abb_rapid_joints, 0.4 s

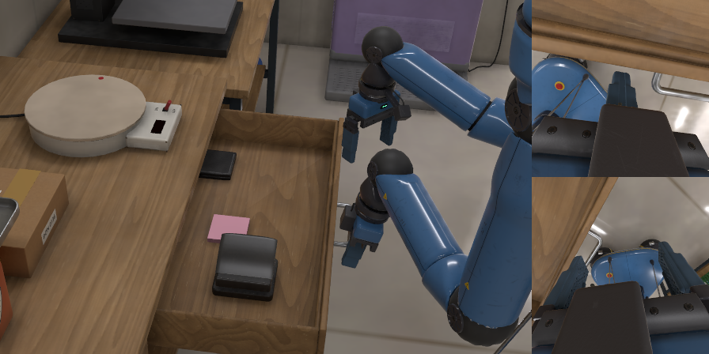R joints -22 30 82 0 -111 22, 563 -20 169, 0 0 -100, 0 -100 0, 94. L joints -20 -3 103 -11 -95 64, 429 134 46, 14 15 -98, 71 -70 0, 0. Torso joints 600. Camera -299 953 1072, 61 -50 -61, -61 -79 4
T_ROB_R: MoveAbsJ [-22.0,29.7,81.5,0.0,-111.3,22.0], vmax, fine, tool0;
T_ROB_R: g_MoveTo 94.0;
T_ROB_L: MoveAbsJ [-19.8,-3.0,103.3,-10.9,-95.4,63.6], vmax, fine, tool0;
T_ROB_L: g_MoveTo 0.0;
Set_torso [600.3];

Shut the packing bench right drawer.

T_ROB_R: MoveAbsJ [-22.0,29.8,81.4,0.0,-111.2,22.0], vmax, fine, tool0;
T_ROB_L: MoveAbsJ [-15.9,-1.0,100.9,-11.1,-93.7,59.9], vmax, fine, tool0;
